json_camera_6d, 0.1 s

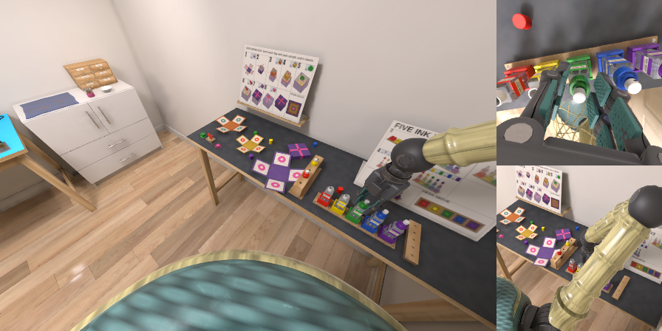R 411 132 580, 0 68 73, 42 66 -62, 34. Camera 623, 0 -69 -73
{"arm": {"position": [0.411, 0.132, 0.580], "rotation": [0.908, -0.306, 0.286, 0.419, 0.664, -0.620], "gripper": 0.034}}

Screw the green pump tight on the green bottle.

{"arm": {"position": [0.412, 0.132, 0.580], "rotation": [0.912, -0.300, 0.281, 0.411, 0.667, -0.622], "gripper": 0.000}}
